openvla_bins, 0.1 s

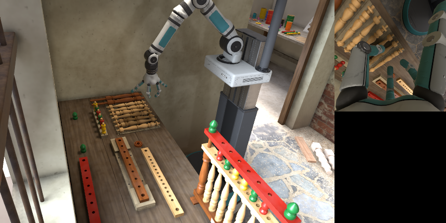R -101 -115 1704, -4 79 62, 35 59 -73, 52, tips 0 -34 147, 111 -36 131, 20 28 147, -20 28 146, -113 -37 129. Base. Camera 1004, 7 -85 -52

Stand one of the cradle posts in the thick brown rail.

116 125 141 127 129 127 78 128 128 128 128 128 128 128 128 128 128 128 128 128 128 128 128 128 128
